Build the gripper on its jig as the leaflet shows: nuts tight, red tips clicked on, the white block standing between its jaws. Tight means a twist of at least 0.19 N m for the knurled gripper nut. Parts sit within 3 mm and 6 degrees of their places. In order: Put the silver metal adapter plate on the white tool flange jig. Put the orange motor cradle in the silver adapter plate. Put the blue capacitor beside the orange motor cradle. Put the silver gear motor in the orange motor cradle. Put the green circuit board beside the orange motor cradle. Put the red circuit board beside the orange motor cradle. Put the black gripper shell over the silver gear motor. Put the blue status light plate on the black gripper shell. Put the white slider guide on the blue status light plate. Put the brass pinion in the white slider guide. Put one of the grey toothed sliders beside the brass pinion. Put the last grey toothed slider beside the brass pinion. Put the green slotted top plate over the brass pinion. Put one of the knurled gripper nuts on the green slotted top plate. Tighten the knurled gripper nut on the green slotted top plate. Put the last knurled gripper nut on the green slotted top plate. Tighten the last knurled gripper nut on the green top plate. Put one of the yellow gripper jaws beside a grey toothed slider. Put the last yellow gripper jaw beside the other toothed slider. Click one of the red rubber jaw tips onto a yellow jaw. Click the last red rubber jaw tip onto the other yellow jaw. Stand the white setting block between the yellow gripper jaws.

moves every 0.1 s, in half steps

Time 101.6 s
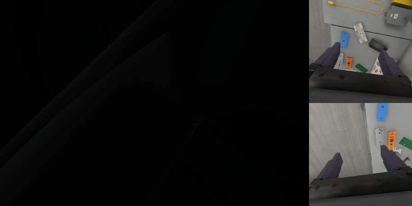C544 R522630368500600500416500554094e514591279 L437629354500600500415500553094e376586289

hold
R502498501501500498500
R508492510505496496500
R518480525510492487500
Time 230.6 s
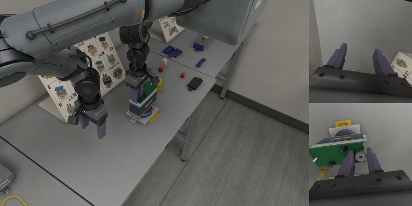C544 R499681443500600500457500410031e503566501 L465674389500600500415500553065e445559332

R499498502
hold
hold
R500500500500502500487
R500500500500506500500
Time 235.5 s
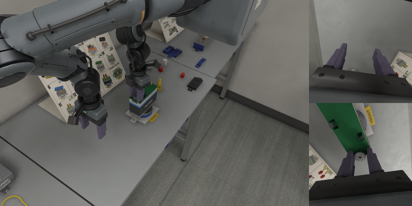C544 R499681443500600500577500436032e513582508 L465674389500600500415500553065e445559332

R499498502500386500500e481470493
R500500500500384500500
R500500500500384500500
R500500500500384500500
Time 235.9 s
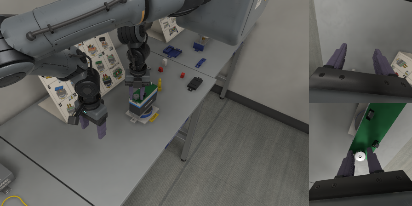C544 R499681443500600500598500519032e508575506 L464674389500600500415500553065e445559332

R500500500500384500500e486476489
R500500500500384500500e493488493
R500500500500384500500e498496499
R501500498500384500500e503506502
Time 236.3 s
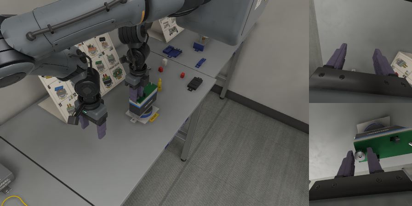C544 R499681443500600500547500588032e506571505 L464674389500600500415500553065e445559332

R500500500500386500500e503506502
R500500500500386500500e498496499
R500500500500384500500e498496499
R500500500500384500500e500500500
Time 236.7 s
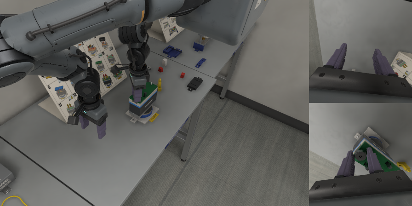C544 R499681443500600500462500593032e506571505 L464674389500600500415500553065e445559332

R500500500500386500500e502504504
R500500500500384500500e500500500
R500500500500384500500e500500500
R500500500500384500500e502504504
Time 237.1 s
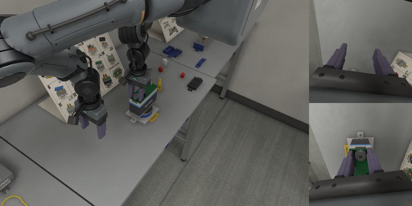C544 R499681443500600500405500530032e506571505 L464674389500600500415500553065e445559332

R500500500500384500500e502502501
R500500500500384500500e498496496
R500500500500384500500e498496499
R500500500500386500500
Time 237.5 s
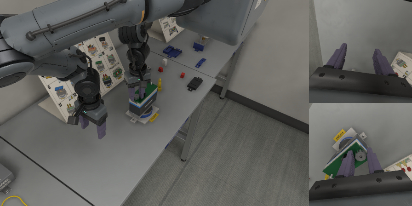C544 R499681443500600500416500445032e506571505 L464674389500600500415500553065e445559332

R500500500500386500500e482468480
R498498499500392500500
R500498500501432498500e485468479
R501500503
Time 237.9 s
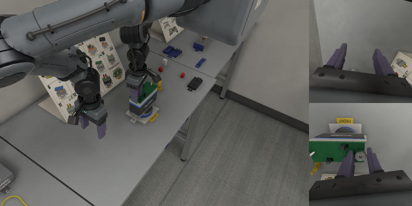C544 R499681443500600500465500406032e503564500 L464674389500600500415500553065e445559332

R500502500500498500500
hold
R499500502500500500486
R499500502500502500500
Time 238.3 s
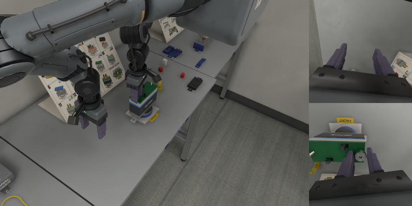C544 R499681443500600500465500406032e503564500 L464674389500600500415500553065e445559332

R500500500500508500500
R501500498500520500500
R500500500500536500500
R500500500500568500500
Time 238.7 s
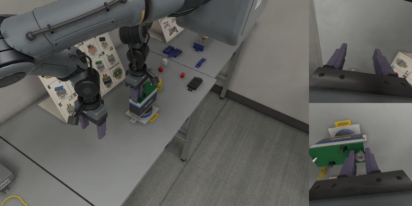C544 R499681443500600500445500417024e503566501 L464674389500600500415500553065e445559332

R500500500500600500500
R500500500500612500492
R500500500500614500500
R500500500500616500500
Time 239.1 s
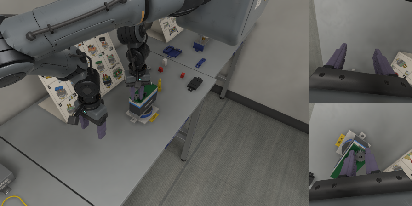C544 R499681443500600500401500487024e508574506 L464674389500600500415500553065e445559332

R502500501500616500500
R502500501500616500500
R502500501500616500500
R502500501500614500500
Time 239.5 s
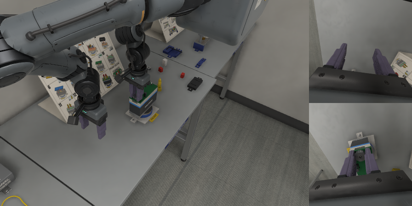C544 R499681443500600500427500568024e514583509 L464674389500600500415500553065e445559332

R502500501500614500500e517524506
R502500501500616500500e508510503
R502500501500616500500e502500501
R502500501500616500500e500500500
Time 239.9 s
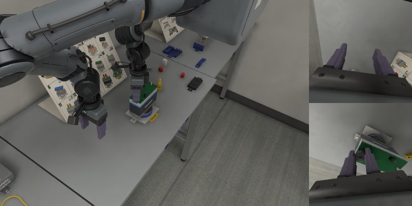C544 R499681443500600500506500600024e517587510 L464674389500600500415500553065e445559332

R502500501500616500500e501504498
R502500501500614500500e498500499
R502500501500614500500e495494497
R500500500500616500500e499498497
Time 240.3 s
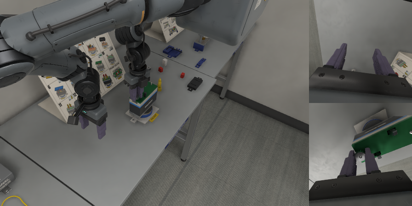C544 R499681443500600500581500559024e516587510 L464674389500600500415500553065e445559332

R500500500500616500500e499500497
R500500500500616500500e495496497
R500500500500616500500e497498498
R500500500500616500500e499500497
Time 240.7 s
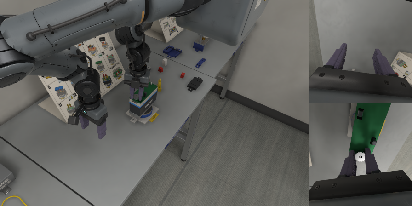C544 R499681443500600500597500475024e516586510 L465674389500600500415500553065e445559332

R500500500500616500500e499500497
R500500500500616500500e501504498
R500500500500616500500e501502498
R498500499500616500500
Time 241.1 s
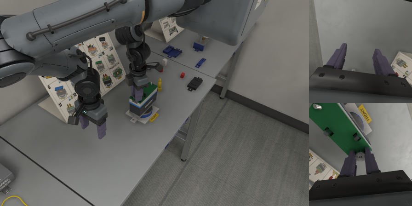C544 R499681443500600500542500409024e516587510 L464674389500600500415500553065e445559332

R498500499500616500500e519526500
R500500500500614500500
R500500500500606500500
R500500500500566500500
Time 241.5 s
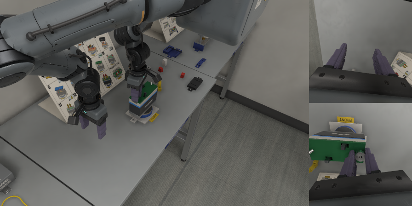C544 R499681443500600500463500407024e521593509 L465674389500600500415500553065e445559332

R500500500500524500500
hold
hold
R500500500500496500510
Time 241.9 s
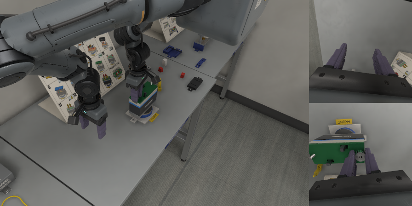C544 R499681443500600500459500409024e522594509 L464674389500600500415500553065e445559332

R500500500500492500508
R500498500500482500500
R500498500500464500500
R500500500500430500500e478472501
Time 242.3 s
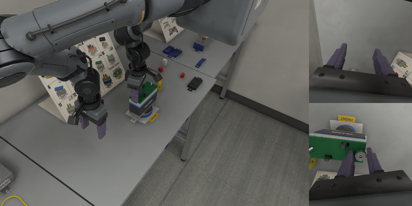C544 R499681443500600500481500402032e521593509 L465674389500600500415500553065e445559332

R500500500500400500500e462450497
R500500500500388500500
R500500500498386499500e469456493
R502500501498384499500
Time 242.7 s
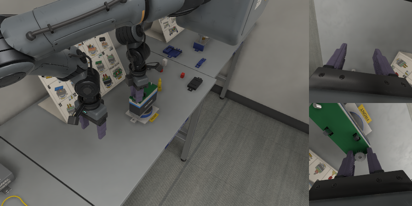C544 R499681443500600500561500421032e514583509 L465674389500600500415500553065e445559332

R499498502500384500500e479470492
R500498500500384500500
R501500498500384500500
R500500500500384500500
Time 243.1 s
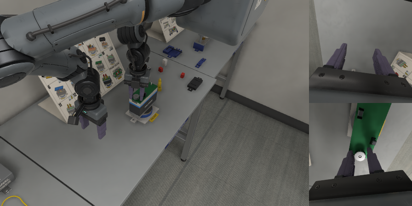C544 R499681443500600500600500498032e509576507 L464674389500600500415500553065e445559332

R500500500500386500500
R500500500500386500500e491484492
R499500502500384500500e500500500
R500500500500384500500e502504504
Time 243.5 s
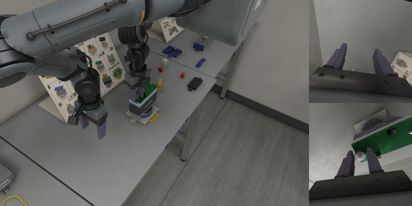C544 R499681443500600500565500576032e507572505 L465674389500600500415500553065e445559332

R500500500500384500500e500500500
R501500498500384500500e500500500
R500500500500384500500e502502501
R500500500500384500500e498494499
